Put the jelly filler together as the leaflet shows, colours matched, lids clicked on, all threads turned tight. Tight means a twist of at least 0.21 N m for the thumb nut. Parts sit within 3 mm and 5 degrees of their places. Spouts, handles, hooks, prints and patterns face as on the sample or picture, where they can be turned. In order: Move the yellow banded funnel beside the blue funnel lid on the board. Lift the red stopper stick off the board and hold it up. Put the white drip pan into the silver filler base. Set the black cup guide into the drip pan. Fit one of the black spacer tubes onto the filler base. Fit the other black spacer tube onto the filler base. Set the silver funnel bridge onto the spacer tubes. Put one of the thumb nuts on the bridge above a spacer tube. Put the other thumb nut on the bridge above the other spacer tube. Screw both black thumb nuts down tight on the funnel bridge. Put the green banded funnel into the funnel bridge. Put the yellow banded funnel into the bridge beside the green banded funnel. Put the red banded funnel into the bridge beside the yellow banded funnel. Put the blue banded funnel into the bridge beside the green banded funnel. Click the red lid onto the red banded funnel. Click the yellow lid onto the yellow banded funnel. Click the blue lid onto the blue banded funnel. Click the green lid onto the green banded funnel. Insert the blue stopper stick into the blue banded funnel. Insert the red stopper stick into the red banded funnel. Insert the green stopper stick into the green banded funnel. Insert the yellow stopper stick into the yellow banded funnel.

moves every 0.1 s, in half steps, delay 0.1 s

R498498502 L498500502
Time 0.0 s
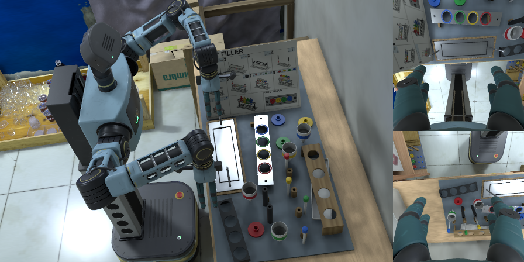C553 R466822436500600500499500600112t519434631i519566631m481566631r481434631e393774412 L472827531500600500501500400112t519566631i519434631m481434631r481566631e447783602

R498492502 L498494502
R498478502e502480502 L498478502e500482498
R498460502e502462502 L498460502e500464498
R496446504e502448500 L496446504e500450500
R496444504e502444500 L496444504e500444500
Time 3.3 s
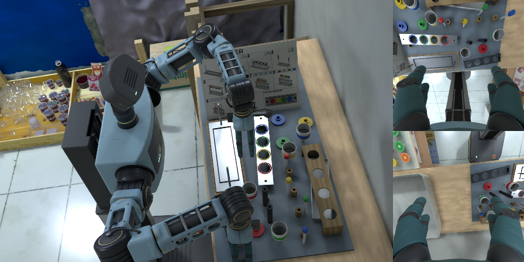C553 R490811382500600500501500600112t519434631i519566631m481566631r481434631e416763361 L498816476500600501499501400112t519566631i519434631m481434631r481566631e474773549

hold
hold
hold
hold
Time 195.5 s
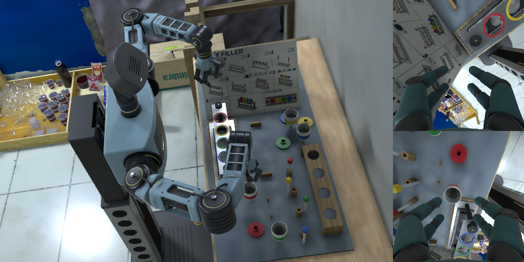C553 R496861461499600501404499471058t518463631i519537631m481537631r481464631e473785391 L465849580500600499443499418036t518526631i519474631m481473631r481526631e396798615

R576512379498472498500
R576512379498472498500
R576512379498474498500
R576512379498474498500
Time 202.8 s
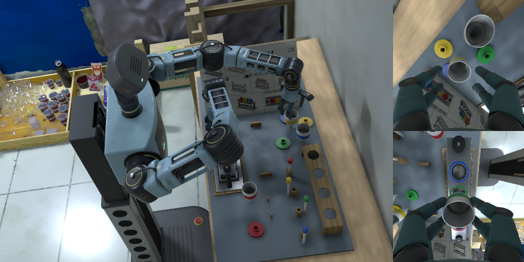C553 R476850514500600500400500492038t519473630i519527631m481527631r481474630e481775440 L546874551500600501435501424058t518537631i519463631m481463631r481537631e472812572

hold
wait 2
R498512498502500500500
R498530496
R498552496
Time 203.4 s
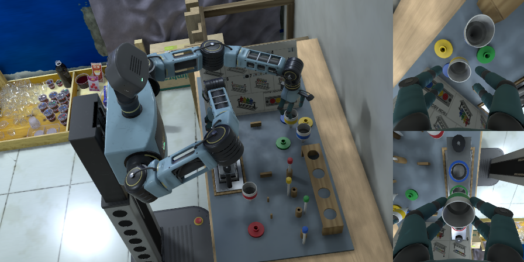C553 R476851514500600501400500492038t519473630i519527631m481527631r481474630e482776440 L546874551500600501435501424058t518537631i519463631m481463631r481537631e472812572

R498568496502500500500
R498568498
R498560498
R498542498
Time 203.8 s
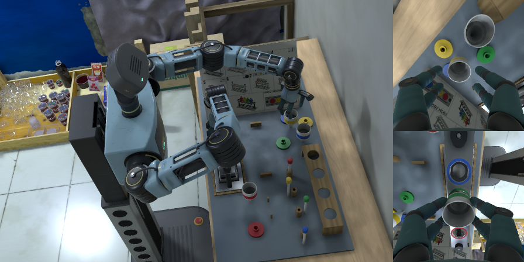C553 R476861514500600501400500492038t519473630i519527631m481527631r481474630e483780442 L546874551500600501435501424058t518537631i519463631m481463631r481537631e472812572

R496528498
hold
hold
hold
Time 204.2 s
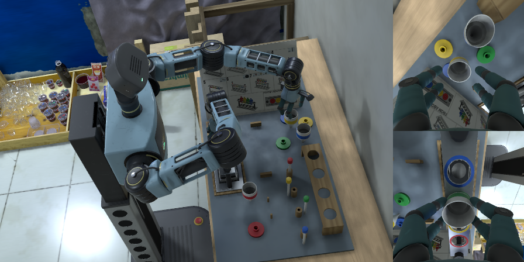C553 R476866514500600501400500492038t519473630i519527631m481527631r481474630e483782443 L546874551500600501435501424058t518537631i519463631m481463631r481537631e472812572

hold
Rt500506499i501490498m501490498r501509498 L496508498
Rt500502500i500497500m500497500r500503500 L496520498
Rt500499500i500501500m500501500r500499500 L496538498
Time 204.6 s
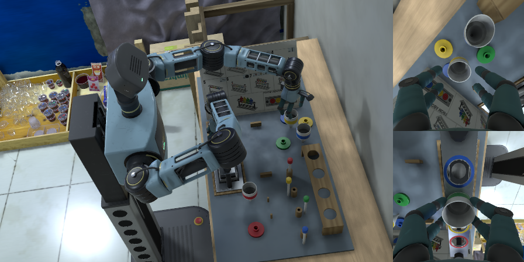C553 R476866514500600502400500492039t519473631i519527631m481527631r481474631e483782443 L546876551500600501435501424058t518537631i519463631m481463631r481537631e472812572

Rt500497500i500503500m500503500r500497500 L496548498
Rt500495500i500505500m500505500r500495500 L496548498500502500500
Rt500493500i500507500m500507500r500492500 L496540498
Rt500495500i500505500 L494528498
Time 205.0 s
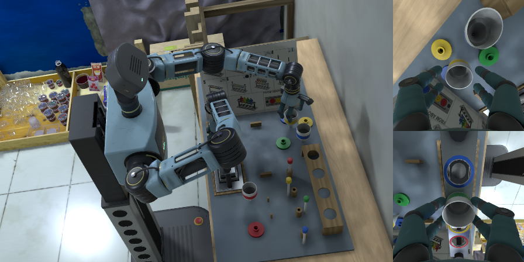C553 R476866514500600502400500492048t519468631i519532631m481532631r481469631e483782443 L545883551500600500435500424058t518537631i519463631m481463631r481537631e472816570

Rm500503500r500496500 L496518498
hold
hold
hold
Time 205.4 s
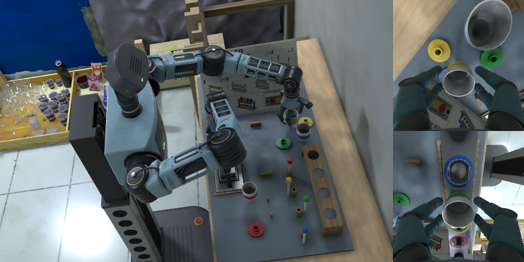C553 R476866514500600502400500492053t519465631i519535631m481535631r481465631e483782443 L545886551500600500435500424058t518537631i519463631m481463631r481537631e472817570

Lt500494500i500506500m500506500r500494500
Lt500488500i500512500m500512500r500488500
Lm500512500r500488500
Lt500497499i500505499m500505499r500495499
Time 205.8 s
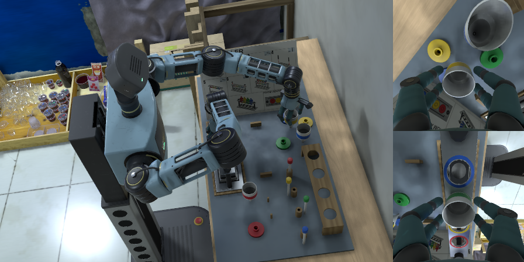C553 R476866514500600502400500492054t519465631i519535631m481535631r481465631e483782443 L545886551500600500435500424043t518529631i519470631m481470632r481531631e472817570

Lt500495499i500509498m500509498r500491498
Lt500493498i500511497m500512497r500489497
hold
hold
Lr500490498
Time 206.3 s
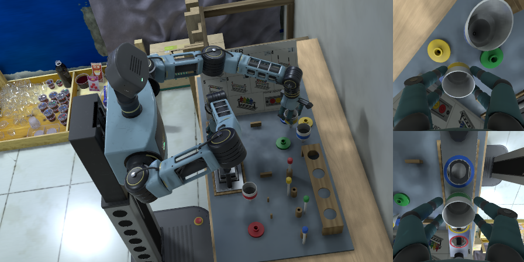C553 R476866514500600502400500492054t519465631i519535631m481535631r481465631e483782443 L545886551500600500435500424038t519527630i519474631m481472631r481527631e472817570

hold
hold
L496496500
hold
hold
L496498498
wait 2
R498484498 L496482498t500493499i500511498m500512497r500489498
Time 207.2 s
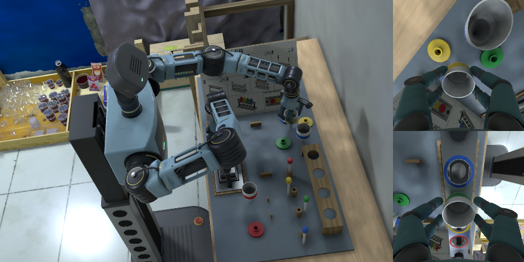C553 R476866514500600502400500492054t519465631i519535631m481535631r481465631e483782443 L545885551500600500435500424038t519527630i519474631m481472631r481527631e472817570

R498464496 L494462498m500513497
R503440488502500500500 L486432495500504500500
R508426476506500500500t500498500i500502500m500502500r500498500 L473410490500508500500i500511497
R522442445512500501500 L445404484500516500500
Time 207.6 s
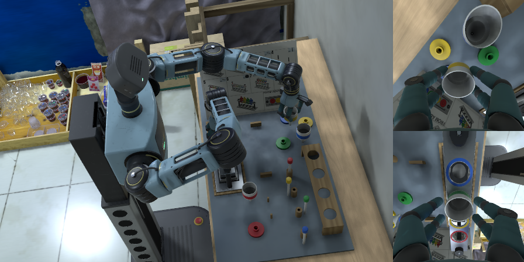C553 R477857512500600503400500492055t519464631i519535631m481535631r481465631e483779439 L543875550500600500433501426037t519527631i519474631m481472631r481527631e471813574

R534468412518500501500i500502500m500502500 L416410474500526500500
R548494385524500502500 L390424467500534502500
R553508369528500502500 L376436462500538502500
R555514363530500502500e462536321 L366444461500540502500
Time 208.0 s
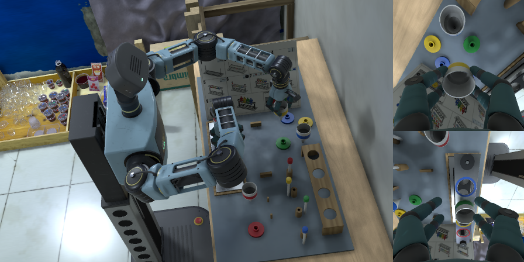C553 R484855498499599515400500492057t519463631i519536631m481536631r481464631e482779416 L530865546501600500423501437037t519527631i519474631m481473631r481527631e464809587

R553518361530500502500e444544326 L362448461502542502500
R553522363528500502500 L362448461500542502500
R553532369526500502500 L362450461500542504500
R543556391522500501500 L364450463500542504500
